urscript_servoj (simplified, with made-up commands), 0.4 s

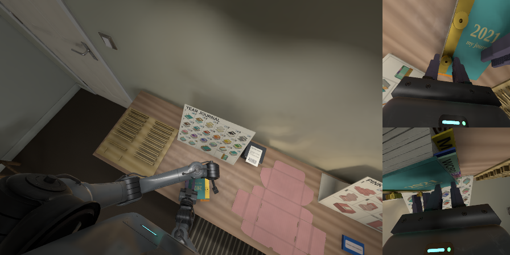R joints -21 7 -64 77 46 -4 11, 227 38 79, 79 25 -56, -30 95 0, 23. L joints 2 1 -45 81 -18 -81 96, 306 -30 86, 0 0 -100, -55 83 0, 33. Torso joints 755. Base. Head 29 68. Camera 210 27 983, 33 18 -93, 48 -88 0
right: servoj([-0.3593, 0.1304, -1.1214, 1.3410, 0.8085, -0.0614, 0.1886])
right: rq_move(191)
left: servoj([0.0370, 0.0256, -0.7918, 1.4134, -0.3061, -1.4113, 1.6795])
left: rq_move(165)
set_torso([0.755])
set_base([0.000, 0.000, 0.0000])
set_head([0.4991, 1.1902])

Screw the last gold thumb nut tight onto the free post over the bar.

right: servoj([-0.3572, 0.1317, -1.1153, 1.3311, 0.7950, -0.0751, 0.1990])
left: servoj([0.0367, 0.0257, -0.7948, 1.4130, -0.3044, -1.4104, 1.6808])
left: rq_move(192)
